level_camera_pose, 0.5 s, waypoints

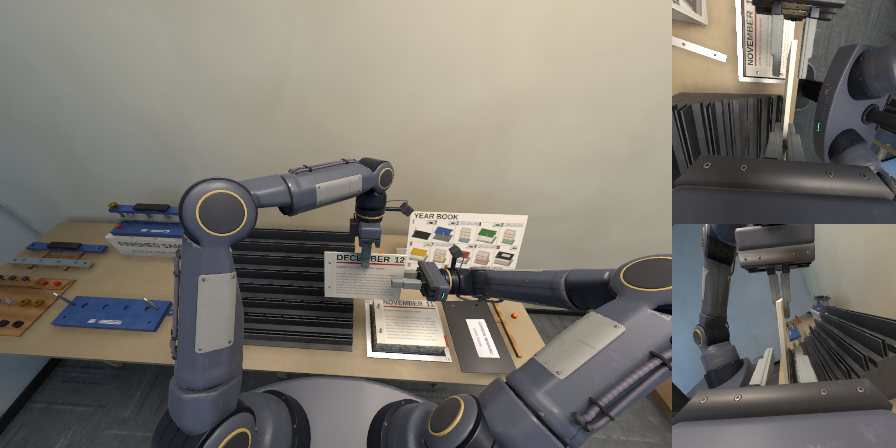R 156 523 324, -100 -1 5, 5 34 94, 28. L 76 476 346, -2 94 -34, -5 -34 -94, 5. Base. Camera 1595, 0 70 71, 100 0 0
R539631331400499505505534594028 L519619337498594466495466406005 B500500500

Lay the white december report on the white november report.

R539631331400499505505534594000 L519619337498594466495466406000
